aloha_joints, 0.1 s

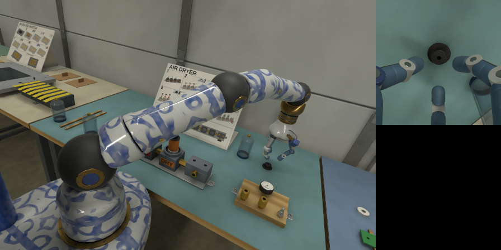R joints 37 61 15 43 -13 77 -117, 601 -333 66, 1 0 -100, 0 100 0, 40, tips 0 -28 147, 24 14 147, -24 14 146. Torso joints 508. Base. Camera -152 -301 510, 80 36 -48, 47 -87 13
[0.646, 1.061, 0.259, 0.744, -0.226, 1.351, -2.036, 0.28, 0.000, -0.028, 0.147, 0.024, 0.014, 0.147, -0.024, 0.014, 0.146, 0.508, 0.000, 0.000, 0.000]

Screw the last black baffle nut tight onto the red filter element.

[0.646, 1.066, 0.258, 0.748, -0.226, 1.342, -2.035, 0.28, 0.000, -0.028, 0.147, 0.025, 0.014, 0.147, -0.024, 0.014, 0.147, 0.508, 0.000, 0.000, 0.000]
